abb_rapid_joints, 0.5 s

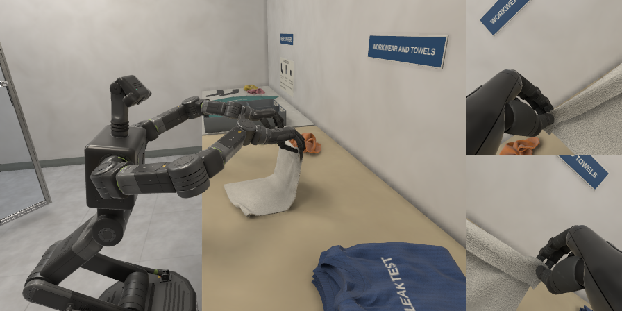R joints 116 37 -93 92 38 -55 70, 715 -133 1032, 57 5 -82, 81 7 58, 0, tips 16 44 121, 23 61 126, 4 58 126, -13 52 122, -27 53 110. L joints 117 35 -94 92 38 -56 72, 713 122 1032, 57 -5 -82, -82 7 -57, 0, tips 15 -39 125, 21 -54 126, 5 -54 126, -12 -47 121, -28 -49 109. Torso joints 164. Base. Camera 389 -1172 1458, 8 92 -37, 99 -11 -6
T_ROB_R: MoveAbsJ [116.1,36.8,-93.4,92.2,38.2,-54.6,70.1], vmax, fine, tool0;
T_ROB_R: g_MoveTo 0.2;
T_ROB_R: Set_thumb [15.9,44.5,121.4];
T_ROB_R: Set_index [22.7,61.2,126.1];
T_ROB_R: Set_middle [3.6,58.1,126.3];
T_ROB_R: Set_ring [-12.9,51.7,121.6];
T_ROB_R: Set_little [-27.4,53.2,109.5];
T_ROB_L: MoveAbsJ [116.8,35.1,-94.3,92.1,37.9,-56.1,71.6], vmax, fine, tool0;
T_ROB_L: g_MoveTo 0.0;
T_ROB_L: Set_thumb [14.7,-39.2,124.7];
T_ROB_L: Set_index [20.6,-54.0,126.1];
T_ROB_L: Set_middle [5.0,-53.7,125.7];
T_ROB_L: Set_ring [-12.1,-47.2,121.5];
T_ROB_L: Set_little [-28.0,-48.6,109.2];
Set_torso [163.5];
Set_base [0.0,0.0,0.0];

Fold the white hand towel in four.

T_ROB_R: MoveAbsJ [115.2,35.7,-93.1,89.8,36.9,-53.1,70.1], vmax, fine, tool0;
T_ROB_R: g_MoveTo 0.0;
T_ROB_R: Set_thumb [19.3,69.6,108.1];
T_ROB_R: Set_index [20.1,41.1,117.4];
T_ROB_R: Set_middle [4.8,46.2,120.4];
T_ROB_R: Set_ring [-12.9,50.7,121.6];
T_ROB_R: Set_little [-27.3,53.2,109.5];
T_ROB_L: MoveAbsJ [115.9,34.3,-94.1,90.1,35.6,-55.0,72.3], vmax, fine, tool0;
T_ROB_L: Set_thumb [20.0,-75.6,105.1];
T_ROB_L: Set_index [19.4,-32.5,116.0];
T_ROB_L: Set_middle [5.1,-42.6,120.8];
T_ROB_L: Set_little [-27.9,-48.5,109.2];
